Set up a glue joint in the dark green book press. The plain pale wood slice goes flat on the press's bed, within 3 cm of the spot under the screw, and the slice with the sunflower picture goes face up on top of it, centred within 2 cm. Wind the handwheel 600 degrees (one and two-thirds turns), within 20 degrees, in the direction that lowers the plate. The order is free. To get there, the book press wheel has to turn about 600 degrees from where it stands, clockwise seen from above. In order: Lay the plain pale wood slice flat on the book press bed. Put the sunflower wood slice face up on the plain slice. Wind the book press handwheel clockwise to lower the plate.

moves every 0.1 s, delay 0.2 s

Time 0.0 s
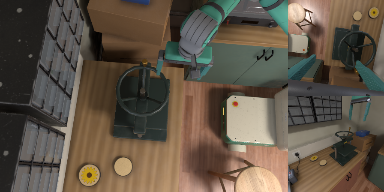C574 R532711335496600496401496510128e596677403

hold
R499503495501499502500
R497508488502497506500
R495514477504495511500
R492520467507493516500
R491526458508492518500e487508486
R491528455507493520500e482513482
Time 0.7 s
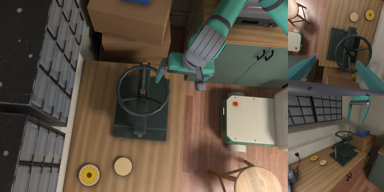C574 R530716327483599501401483504128e595677402

R491529452505494520500e477522479
R492529451503495519500e476523476
R493527459500497515500e480522478
R496518470498499510500e483525485
R497515478496501507500e486523489
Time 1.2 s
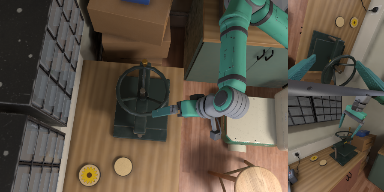C574 R525732301449586507414450490128e585685391

R497514479496501506500e489519490
R497513479496500506500e483540486
R498514479494501505500e477569482
R498516480491503504500e479579479
R498515480490503504500e486574477
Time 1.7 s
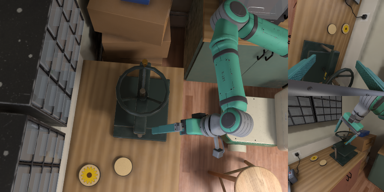C574 R523740289438578502422438495128e576700383

R498515480491503504500e493566476
R499516480489503503500e498564475
R500516479484505501500e504572474
R499517479481506500500e510577470
R499518479479506499500e517576468
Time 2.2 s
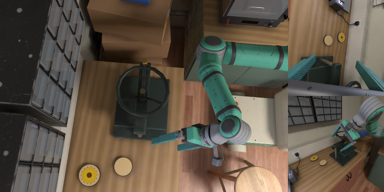C574 R523749277433574490425435513128e569740370

R500518480477507497500e525576464
R499519480475508495500e533575457
R497521481474509493500e540570453
R494524483476511493500e545561451
R491527485478513493500e548552449
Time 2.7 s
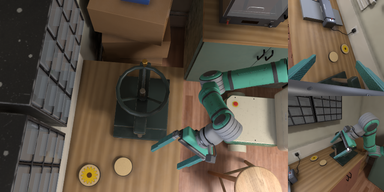C574 R523759266436569467426455549128e581782350

R489528487480513494500e549542450
R487528491485513495500e545531455
R486527493489513496500e541522458
R485526494490514497500e540516458
R482527495491515498500e539511459
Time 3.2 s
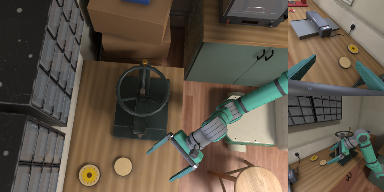C574 R517774259436563457437487576128e606807324

R479529497493515499500e538506459
R478531499495516499500e538500457
R477531501496517501500e538494454
R475531502498518503500e538487451
R474532503499518503500e536478448
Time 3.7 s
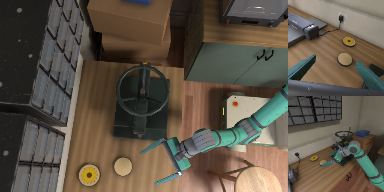C574 R506791258428561467460502592128e626812301

R476529503500517504500e531471449
R480524503502514504500e525467454
R486517501502510504500e516470465
R492510499501507503500e510478477
R496504499e505487488
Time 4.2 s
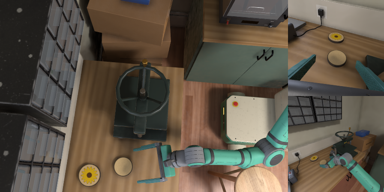C574 R494807261418556490488501599128e643800276

hold
hold
hold
hold
hold
hold
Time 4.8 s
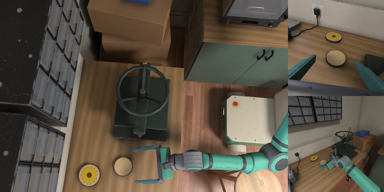C574 R492809261416554494493500600128e646794269

R500499499
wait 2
R499500500
R494503500500500503500
R489507500499500507500e501505503
R484511499499500510500e502506504
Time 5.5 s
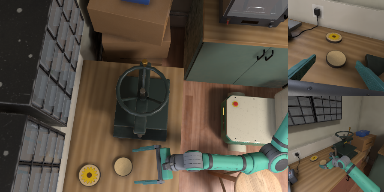C574 R492809260416554494493500600128e646794269

R480512498499500513500e500505504
R479514499499500513500e497503504
R481513499499500511500e494502504
R484513500499500508500e492499502
R487512499499500506500e492497501
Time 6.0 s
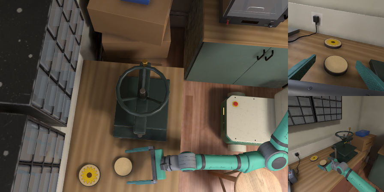C574 R482816260407536493493500600128e645796271

R490510499500500504500e493497501
R493508500500500502500e494498501
R496504500e497499501
Re499500500
R500500500
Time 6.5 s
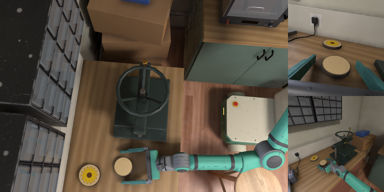C574 R476821259404528493493500600128e641794272

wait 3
R500500500500500500460
R500500500500500500460
R500500500500500500460
R500500500500500500460
R500500500500500500490
R500500500500500500490
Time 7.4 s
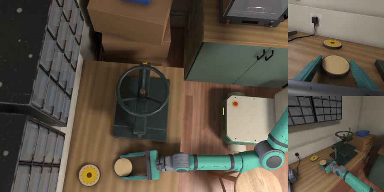C574 R476821259404528493493500600088e641794272

R502494501500500500490
R506485503e508495493
R517479505e518491486
R531478508500501500500e532488479
R543483509500502500500e543485476
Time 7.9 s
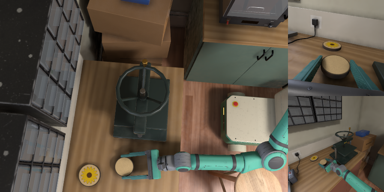C574 R478817260404528493493500600087e642794271

R550493510500503500500e550488480
R554498509500503500500
R554500509501503500500
R554500509501503499500
R554499509500503499500e554494497
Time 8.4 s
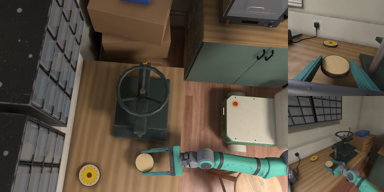C574 R504811265404527495495501600087e666790262

R554499509500503500500
R554499511500503500500
R551500517500503499500e549485501
R545500528500503499500e543490506
R534500539501503500500
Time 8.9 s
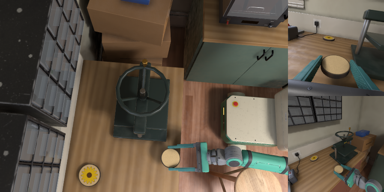C574 R534810270404528499499500600087e696788262

R521500548501503500500
R512501554500503500500e507525521
R508501555500503500500e502529524
R506500555500503500500e498529524
R505500555e495528524
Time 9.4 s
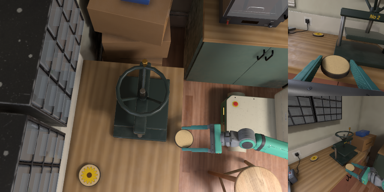C574 R548810292404528503503500600087e711794271

R505500551500502500500e494525523
R505499543e495521520
R503499533500502500500
R502500523e494502500
R501501513e495497494
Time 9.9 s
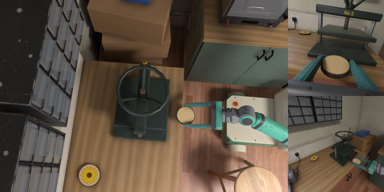C574 R551810320404527506507500600087e709809285

Re498497496
hold
R500499500
hold
hold
